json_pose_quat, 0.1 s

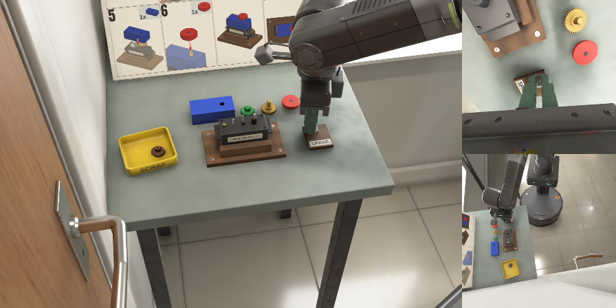R 590 -186 27, 0 0 -100, 2 -100 0, 7. Camera 633 517 739, 9 -65 -75, -99 -12 -2
{"arm": {"position": [0.590, -0.186, 0.027], "rotation": [0.001, -1.000, -0.010, 0.002], "gripper": 0.007}}

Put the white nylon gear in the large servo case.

{"arm": {"position": [0.592, -0.186, 0.052], "gripper": 0.000}}
